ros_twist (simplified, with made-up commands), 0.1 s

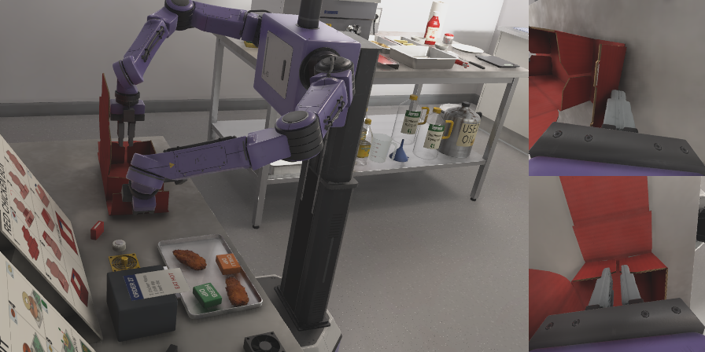R 537 -75 916, 2 1 -100, -100 1 -2, 17. L 549 252 881, -2 -60 -80, 2 80 -60, 0. Base. Camera 755 1462 1603, -36 -82 -44, -93 34 13

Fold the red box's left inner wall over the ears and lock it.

right_twist: {linear: {x: 0.000, y: 0.000, z: 0.000}, angular: {x: 0.00, y: 0.00, z: 0.00}}
right_gripper: {position: 0.022}
left_twist: {linear: {x: -0.008, y: -0.062, z: 0.095}, angular: {x: 0.49, y: -0.02, z: 0.00}}
left_gripper: {position: 0.014}
cmd_vel: {linear: {x: 0.000, y: 0.000}, angular: {z: 0.00}}
